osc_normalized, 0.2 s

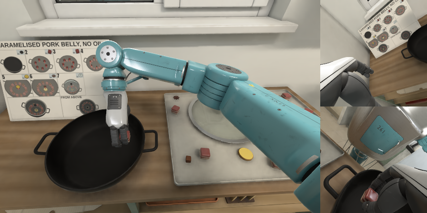R 502 -56 86, 0 1 -100, -92 40 0, 23, tips 15 26 124, 21 64 126, 4 65 125. L 410 330 264, 0 0 -100, -100 0 0, 96, tips 15 12 123, 21 -106 124, 4 -106 125. Base. Head -26 42. Camera 218 -36 436, 67 -32 -66, -43 -90 0

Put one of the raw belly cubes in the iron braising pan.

[0.005, -0.002, -0.140, -0.009, -0.003, 0.000, 0.83, 0.000, 0.000, 0.000, 0.000, 0.000, 0.000, 0.000, 0.000, 0.000, 0.000, 0.000, 0.000, 0.000, 0.000, 0.000, -1.00, 0.000, 0.000, 0.000, 0.000, 0.000, 0.000, 0.000, 0.000, 0.000, 0.000, 0.000, 0.000, 0.000, 0.000]
